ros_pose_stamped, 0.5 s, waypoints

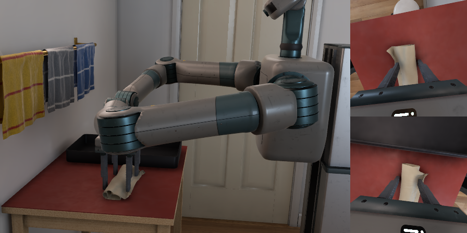R 576 -87 17, 0 0 -100, -100 0 0, 65. L 576 47 17, 0 1 -100, 100 0 0, 65. Base. Camera 272 1220 539, 10 -97 -23, -99 -11 3
right_pose: {position: {x: 0.5760, y: -0.0869, z: 0.0167}, orientation: {x: -0.707, y: 0.707, z: 0.002, w: 0.001}}
right_gripper: {position: 0.0654}
left_pose: {position: {x: 0.5756, y: 0.0471, z: 0.0169}, orientation: {x: -0.706, y: -0.708, z: -0.001, w: 0.002}}
left_gripper: {position: 0.0653}
base: {forward: 0.0000, left: 0.0000, turn_left: 0.000}

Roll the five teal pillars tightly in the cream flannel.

right_pose: {position: {x: 0.5760, y: -0.0869, z: 0.0127}, orientation: {x: -0.707, y: 0.707, z: -0.001, w: -0.003}}
left_pose: {position: {x: 0.5765, y: 0.0471, z: 0.0136}, orientation: {x: -0.706, y: -0.708, z: -0.001, w: 0.003}}
left_gripper: {position: 0.0661}
base: {forward: 0.0002, left: -0.0001, turn_left: 0.000}
